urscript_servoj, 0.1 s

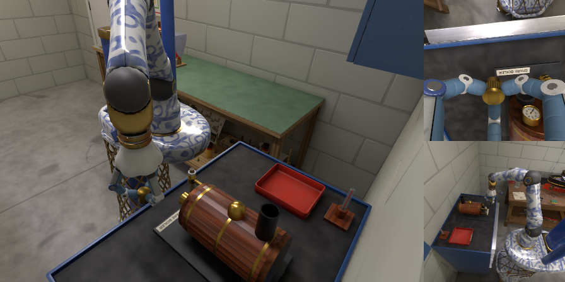R joints 59 23 18 95 -7 64 -93, 392 -325 116, 0 1 -100, 58 81 1, 22, tips 0 -20 131, 16 9 132, -16 9 132. Torso joints 586. Base. Camera 745 -538 540, -52 64 -57, 76 65 5
servoj([1.0258, 0.4077, 0.3217, 1.6538, -0.1305, 1.1114, -1.6166])
rq_move(216)
set_thumb([0.000, -0.020, 0.131])
set_index([0.016, 0.009, 0.132])
set_middle([-0.016, 0.009, 0.132])
set_torso([0.586])
set_base([0.000, 0.000, 0.0000])

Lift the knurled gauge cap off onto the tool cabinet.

servoj([0.9807, 0.4547, 0.2118, 1.6512, -0.1045, 1.0482, -1.2426])
rq_move(243)
set_thumb([0.000, -0.013, 0.128])
set_index([0.004, 0.003, 0.124])
set_middle([-0.005, 0.004, 0.125])
